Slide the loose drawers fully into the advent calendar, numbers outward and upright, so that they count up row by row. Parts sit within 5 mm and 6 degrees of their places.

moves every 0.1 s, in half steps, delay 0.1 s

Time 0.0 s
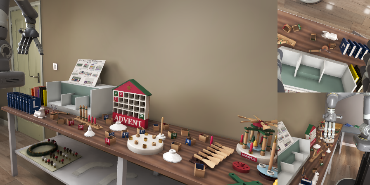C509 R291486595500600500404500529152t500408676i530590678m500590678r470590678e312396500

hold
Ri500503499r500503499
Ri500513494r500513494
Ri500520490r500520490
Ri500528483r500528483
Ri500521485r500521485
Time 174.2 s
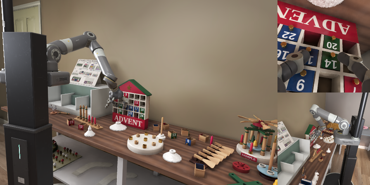C509 R466584601524582552406507533052t500462676i530619662m500537678r470624657e396456609

Ri500505496
Rt500498500i500505496
hold
R500498504t500494500m500503500
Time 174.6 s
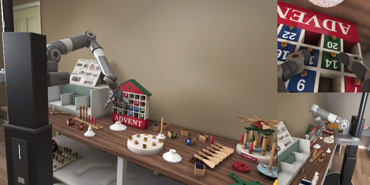C509 R466584601525582551406507533052t500462675i530623658m500537678r470624657e396456609

R489490493500500500500t500487500i500502498m500508500e489496505
R477476481497500502500t500486500e478480502
R461452482494502501500t500492500e452454499
R453428489491506501500t500499500e422430496
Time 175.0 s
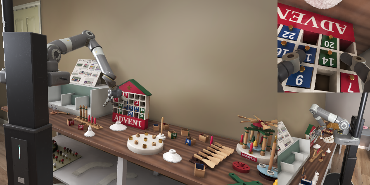C509 R460576598525584549406508535071t500450675i530623659m500545678r470624657e390451609

R451414500489508502500e399418489
R451408509489508505500e388414478
R453404515487508506500t500502500e379414464
R457402517487508506500e380420454
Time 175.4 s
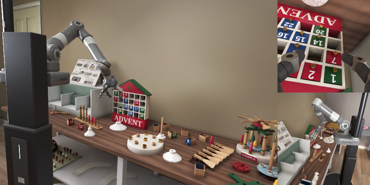C509 R450559599525588541408508539070t500451676i530623659m500545678r470624657e367432604

R463402528484506505500e384434449
R472404538483506506500e395454455
R491410555479502508500e422482475
R510420569477500509500e454508502
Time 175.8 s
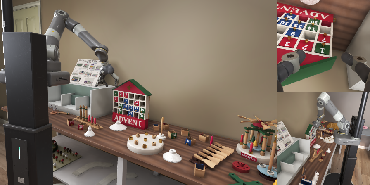C509 R444538607522593529409509541069t500452676i530623659m500545678r470624657e345422595

R531438582475496509500
R547458588472492508500
R558478591475492509500
R563494591478494506500
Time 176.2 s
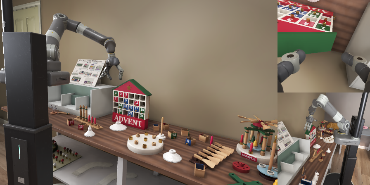C509 R453528625515598511407510535069t500452676i530623659m500545678r470625657e350430603

R560516585480500505500
R552536581484510505500
R541560571490520504500
R530578557494530501500
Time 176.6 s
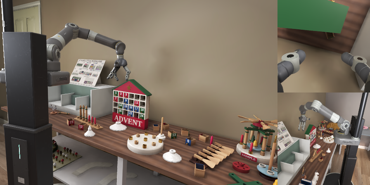C509 R464535642511599496409511540069t500452676i530623659m500545678r470625657e366445612

R516584542497534499500
R504584530501536497500
R498584520504538495500
R494584513505538497500
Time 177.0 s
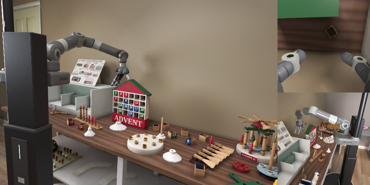C509 R466554649510599492424513564069t500452676i530623659m500545678r470625657e372460618

R495582510505536497500
R493582507504536495500
R490582506503536493500
R491582508503536493500
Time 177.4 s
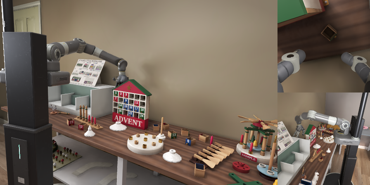C509 R465573651510599491445513583069t500452676i530623659m500545678r470625657e372471621

R493584507502534496500e499562510
R494588506502534496500e502564508
R493584504501532494500
R493576504502528496500
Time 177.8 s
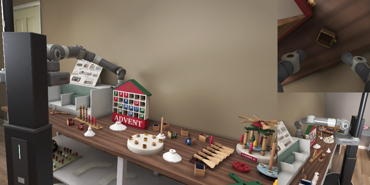C509 R463592652511599489470514594069t500452676i530623659m500545678r470624657e373484622

R497560502501518497500
R500542500
R502522499502500499500
hold
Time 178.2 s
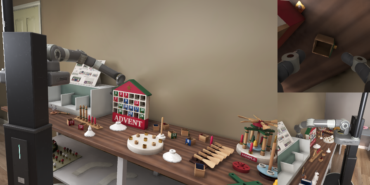C509 R463602652512599489478514597069t500452676i530623659m500545678r470625657e374491622

hold
R500498500500500500500
R500500500
R500502500
R501520497
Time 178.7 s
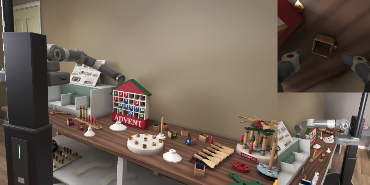C509 R463602652512599489478514597069t500452676i530623659m500545678r470625657e374491622

R504542495t500502500i500502498m500499500
R506552494500502500500t500503500i500501499m500495500r500499501
R504552495i500502498m500498500r500500499
R502544496500500500500t500506500i500501499m500492499r500498501
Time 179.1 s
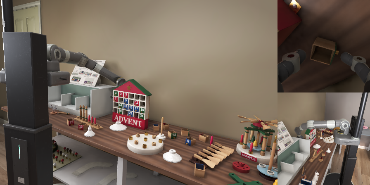C509 R464612651511599488479514597065t500454676i530622659m500542678r470624658e377498621

R502534496t500501500i500503497m500500501r500501499
R502518499m500501500
Rt500499500i500504496
R498500501m500501500
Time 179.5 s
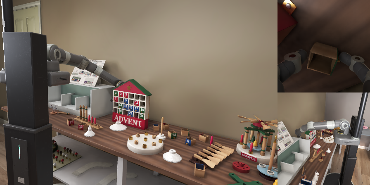C509 R464617651511599488478514597063t500456676i530622660m500542678r470625657e378501621

Rt500503500i500503497m500497500
R500500500t500512500m500488500
Rm500488500
Rt500512500m500488500
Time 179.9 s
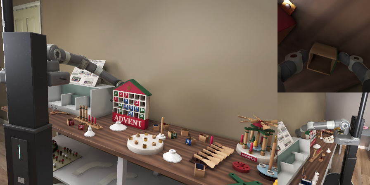C509 R464617651511599488478514597050t500463676i530621660m500536679r470625657e378501621

Rt500503499i500503497m500492498r500499501
Rt500514496i500500499m500474492r500494505
Rt500525491i500497502m500458482r500493506
Rt500530489i500494504m500454480r500492506
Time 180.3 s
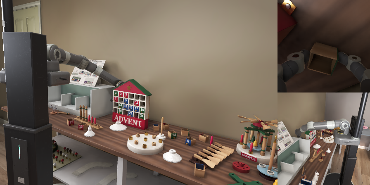C509 R464617651511599488478514597047t500464676i530615665m500534678r470619661e378501621

Rt500532489i500495504m500453479r500492506
Rt500531489i500497502r500492506
Ri500499501r500492505
Rr500492505
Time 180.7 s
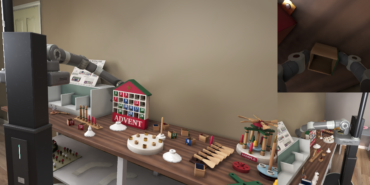C509 R464617651511599488478514597047t500464675i530609669m500534678r470609668e378501621

Ri500497502r500492505
R500498500i500498501r500492505
R500478500r500492505
R502454499i500499501r500492504
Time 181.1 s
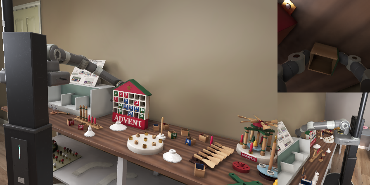C509 R464613651512599488478514597047t500464675i530607671m500534678r470600674e378500621

R504428500500498500500i500497502
R506410499500496500500
R509396499498492501500i500499500r500498501
R512390497498488501500
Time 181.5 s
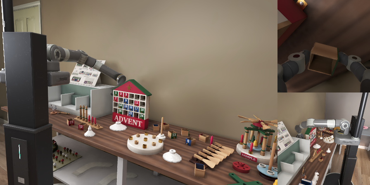C509 R466593651512599489474514595047t500464675i530604672m500534678r470595676e375487622

R518390496498484501500i500499500
R523392495498482501500i500496502
R527392495498480501500i500495503
R531392493499476503500
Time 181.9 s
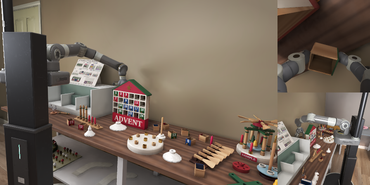C509 R471569650513599490460514590047t500464675i530601674m500534678r470595676e375472620

R535394492501472502500i500497501e517448485
R538396493500470500500
R541398491498466501500
R543398485498464501500t500530490i500497501
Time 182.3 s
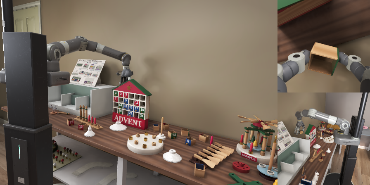C509 R478549648514599494441514580047t500464675i530598675m500534678r470595676e379461616

R544402476500464500500
R539406464500462500500
R531412448500462500500
R526420432502462499500
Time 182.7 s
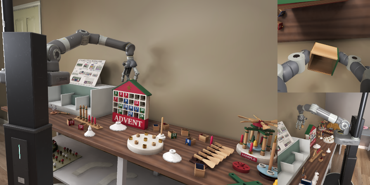C509 R488526638515599499419514557047t500464675i530596676m500534678r470595676e383449610

R520434417503464501500
R512446406502468499500
R504460396502472499500
R498472393502474499500
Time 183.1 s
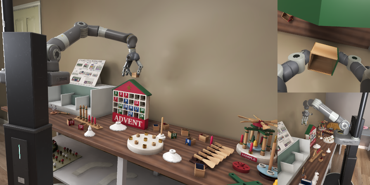C509 R490516620516599504408513538047t500464675i530596676m500534678r470595676e382436603

R495482388502476499500
R493492389503478501500e497464472
R490502389503476501500
R490512391500474500500
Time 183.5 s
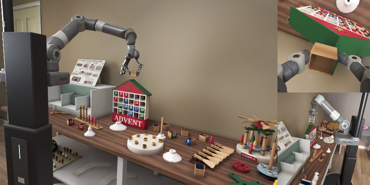C509 R488514593515598510402513518047t500464675i530596676m500534678r470595676e381427596

R488526392500474500500
R488538397500472500500
R490552403500468500500
R488564411498468501500
